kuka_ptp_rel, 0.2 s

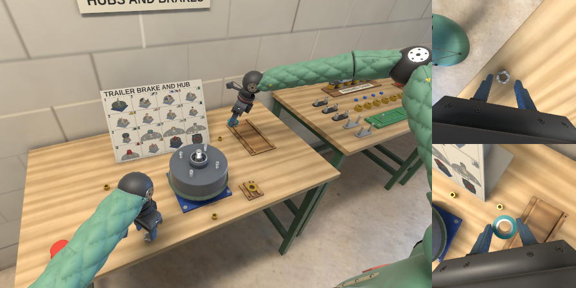R joints 123 21 -126 91 -61 53 11, 876 4 132, 22 21 -95, 70 -71 1, 51. L joints 118 87 -113 131 93 -92 -12, 524 466 48, 0 0 -100, 82 57 0, 46. Torso joints 494. Base. Camera 98 456 757, 68 -33 -66, -39 -92 6

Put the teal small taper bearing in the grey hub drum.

R: PTP_REL {A1 3.36, A2 0.43, A3 -0.07, A4 5.42, A5 -0.15, A6 -0.68, A7 4.15}
R: GRIP(40.8)
L: PTP_REL {A1 -0.14, A2 -0.03, A3 -0.13, A4 -0.03, A5 -0.16, A6 0.19, A7 -0.01}
SET_torso({t1 1.8})
